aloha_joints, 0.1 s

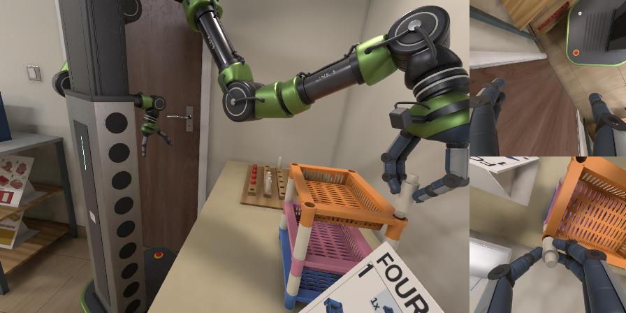R joints 90 31 87 -19 -85 -152, 46 -820 299, 2 3 -100, 54 84 4, 12, tips 0 -14 144, 12 15 146, -12 15 146. L joints -6 -39 125 0 -109 0, 207 206 92, 29 -3 -96, -95 9 -29, 126, tips 0 75 145, 12 -74 147, -12 -74 147. Torso joints 741. Base. Camera -393 -796 437, 75 59 -31, 64 -76 8
[-0.098, -0.687, 2.183, 0.003, -1.898, 0.000, 1.00, 0.000, 0.075, 0.145, 0.012, -0.074, 0.147, -0.012, -0.074, 0.147, 1.572, 0.538, 1.516, -0.337, -1.478, -2.644, 0.09, 0.000, -0.014, 0.144, 0.012, 0.015, 0.146, -0.012, 0.015, 0.146, 0.741, 0.000, 0.000, 0.000]

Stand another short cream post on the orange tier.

[-0.097, -0.686, 2.183, 0.002, -1.898, -0.001, 1.00, 0.000, 0.075, 0.145, 0.012, -0.074, 0.147, -0.012, -0.074, 0.147, 1.572, 0.526, 1.492, -0.337, -1.444, -2.632, 0.00, 0.000, 0.003, 0.136, 0.012, -0.002, 0.138, -0.012, 0.001, 0.140, 0.741, 0.000, 0.000, 0.000]
